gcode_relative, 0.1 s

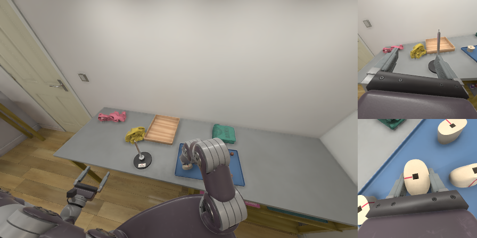R 429 -345 31, 22 -71 -67, -95 -30 0, 55. L 413 301 266, 90 -43 -7, -43 -83 -35, 94. Base. Head -18 43. Camera 21 -25 915, 69 -23 -69, -31 -95 0

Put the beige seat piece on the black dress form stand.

T1 G91 G1 X1.6 Y4.1 Z14.5 A1.1 B0.2 C1.6 S40.0
